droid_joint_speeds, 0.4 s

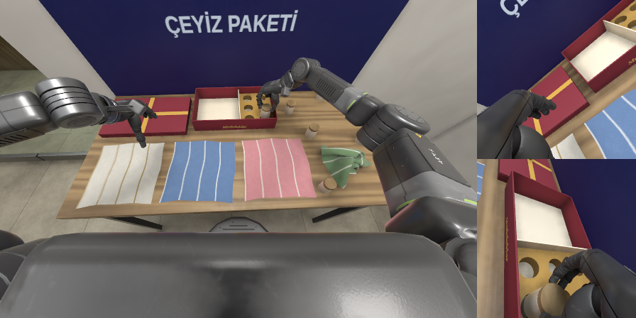R joints 71 26 -74 57 91 -55 -35, 620 -125 104, 0 0 -100, 55 84 0, 38, tips 16 19 124, 24 72 125, 6 72 125, -10 43 56, -22 42 51. L joints 113 77 -117 132 57 -63 64, 401 293 212, 0 0 -100, -100 0 0, 96, tips 15 12 123, 21 -106 124, 4 -106 125, -13 -107 122, -28 -104 102. Torso joints 339. Base. Head 0 60. Camera 65 1 614, 49 0 -87, 0 -100 0

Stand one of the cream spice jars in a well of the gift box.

[-0.03, -0.02, 0.01, -0.04, 0.00, 0.03, -0.04, 0.76, 0.000, 0.000, 0.000, 0.000, 0.000, 0.000, 0.000, 0.000, 0.000, 0.000, 0.000, 0.000, 0.000, 0.000, 0.000, 0.00, 0.00, 0.00, 0.00, 0.00, 0.00, 0.00, 0.00, 0.000, 0.000, 0.000, 0.000, 0.000, 0.000, 0.000, 0.000, 0.000, 0.000, 0.000, 0.000, 0.000, 0.000, 0.000, 0.000, 0.000, 0.000, 0.000, 0.00, 0.00]
